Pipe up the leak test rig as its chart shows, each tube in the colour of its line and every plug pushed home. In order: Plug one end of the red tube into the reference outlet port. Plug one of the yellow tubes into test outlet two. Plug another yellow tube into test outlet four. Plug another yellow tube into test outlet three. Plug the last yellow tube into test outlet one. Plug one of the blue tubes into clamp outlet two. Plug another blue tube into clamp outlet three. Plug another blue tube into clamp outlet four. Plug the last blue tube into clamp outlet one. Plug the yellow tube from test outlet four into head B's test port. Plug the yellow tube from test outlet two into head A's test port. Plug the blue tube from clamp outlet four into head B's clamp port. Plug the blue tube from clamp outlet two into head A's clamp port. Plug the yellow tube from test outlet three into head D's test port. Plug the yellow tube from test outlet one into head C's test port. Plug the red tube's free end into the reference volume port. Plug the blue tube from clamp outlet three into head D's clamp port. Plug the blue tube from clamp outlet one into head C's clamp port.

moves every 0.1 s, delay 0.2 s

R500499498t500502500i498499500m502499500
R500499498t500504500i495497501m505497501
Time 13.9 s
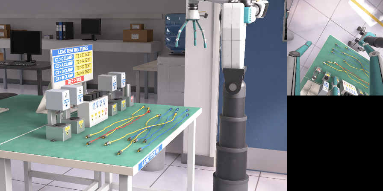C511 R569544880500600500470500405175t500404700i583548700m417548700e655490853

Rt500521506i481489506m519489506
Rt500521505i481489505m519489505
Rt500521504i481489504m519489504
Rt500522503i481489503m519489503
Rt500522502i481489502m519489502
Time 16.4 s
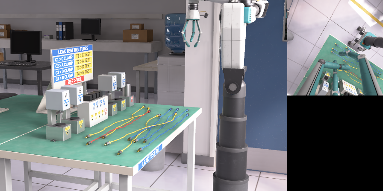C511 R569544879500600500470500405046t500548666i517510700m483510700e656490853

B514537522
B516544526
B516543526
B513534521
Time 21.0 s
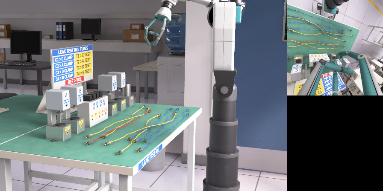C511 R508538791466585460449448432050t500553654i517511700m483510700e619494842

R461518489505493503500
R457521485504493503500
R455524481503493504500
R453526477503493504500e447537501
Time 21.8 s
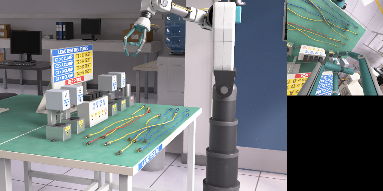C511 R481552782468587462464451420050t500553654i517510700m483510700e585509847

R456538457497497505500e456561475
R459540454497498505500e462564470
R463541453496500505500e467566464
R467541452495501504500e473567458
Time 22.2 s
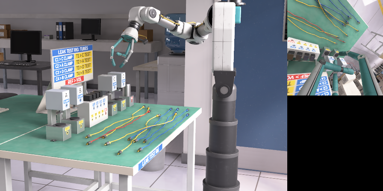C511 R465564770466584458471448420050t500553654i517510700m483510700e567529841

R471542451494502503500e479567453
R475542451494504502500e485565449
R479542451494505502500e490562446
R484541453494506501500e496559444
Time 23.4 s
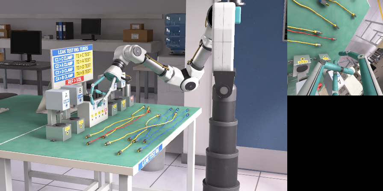C511 R445603727459575448463434435050t500553654i517510700m483510700e555584791

R504517480498504497500e509514469
R504514484499503498500e507510475
R504510488499503498500e506507482
R503505492e504504489
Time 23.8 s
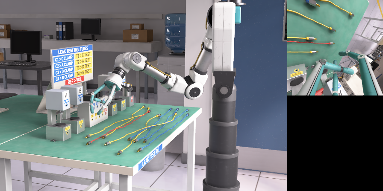C511 R446610719459574447457433440050t500553654i517510700m483510700e558590778

hold
hold
hold
hold
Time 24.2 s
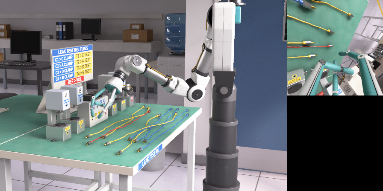C511 R446613716459574447454433442050t500553654i517510700m483510700e560592773

R495508495
R490516492500499500500
R486523490500496500500
R484525489500491500500
R486522491500486500500
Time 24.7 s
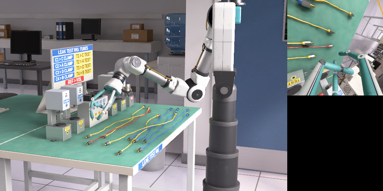C511 R445615715459574447454433442050t500553654i517510700m483510700e559592772

R487519493500482501500
R490517495500480501500
R492518496500481500500
R495519497500486500500
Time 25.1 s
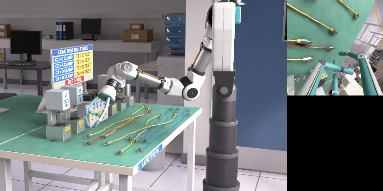C511 R441623712466574442462433436050t500553654i517510700m483510700e553589773

R497519498
R499513498
hold
R501501499
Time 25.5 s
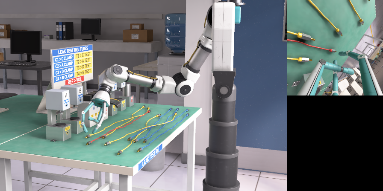C511 R439630710477574437474433431050t500553654i517510700m483510700e546586775

hold
hold
hold
hold
hold
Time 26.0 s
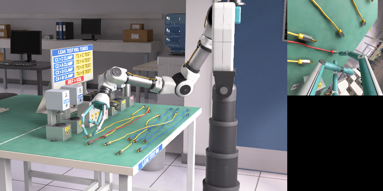C511 R439632710477574437475433430050t500553654i517510700m483510700e545586774

hold
R500511499
R500521499501499500500
R500526498
R500522498
R501514498
hold
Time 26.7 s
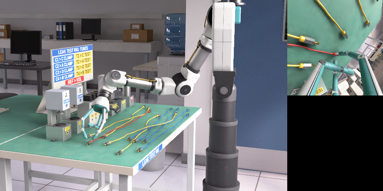C511 R439637710478574437475433430050t500553654i517510700m483510700e545586774

hold
hold
hold
Ri491494498m509494498
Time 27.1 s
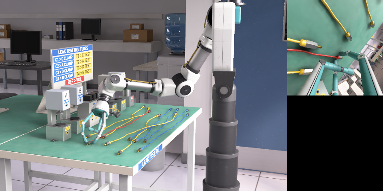C511 R439641710478575437475433430050t500553654i517511700m483511700e546586773

hold
Ri490493497m509494497
Ri490493496m509493496
Ri490492496m510492496
Ri491493496m509494497
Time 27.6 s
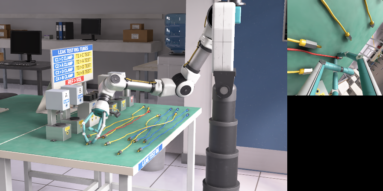C511 R439640710478574437475433430040t500553654i511507699m489507698e546586773

hold
Ri492496497m508496497
hold
hold
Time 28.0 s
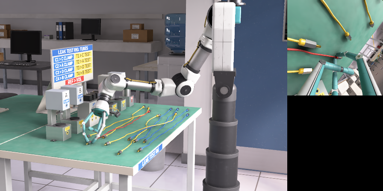C511 R439640710478574437475433430038t500553654i510505698m490505698e545586773

R501500500
R501499500
R501497500
R501494500
R501489500
R500483499
R501478499
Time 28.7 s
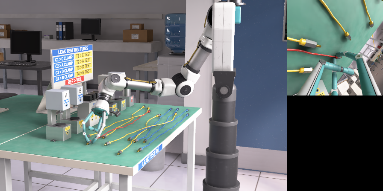C511 R439639710478575437475433430037t500553654i510503698m490502698e546586773

R501476499e498499501
R501481499
hold
hold
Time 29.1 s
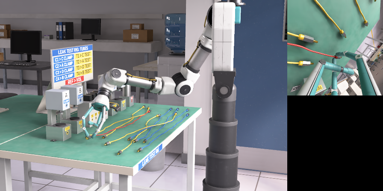C511 R439633710478575437475433430037t500553654i510502698m490502698e545586774

hold
hold
R503486507500503500500
R506475517500508500500
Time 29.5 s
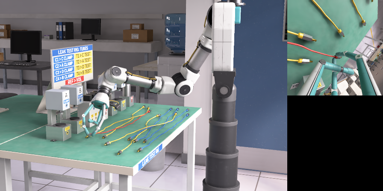C511 R439631710478575437475433430037t500553654i510502698m490502698e545586774

R511469534500514501500
R516473548500519500500
R519481556500522500500
R519489558500524500500e547511516
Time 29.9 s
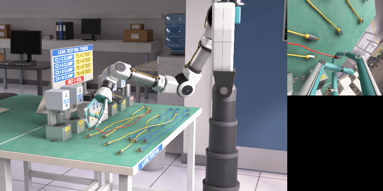C511 R440624717471575440468433433037t500553654i510502698m490502698e549587777

R519495556500525500500e547511510
R518497554500525501500e546510505
R517498552500525501500e543509502
R516499551500525500500e540508499
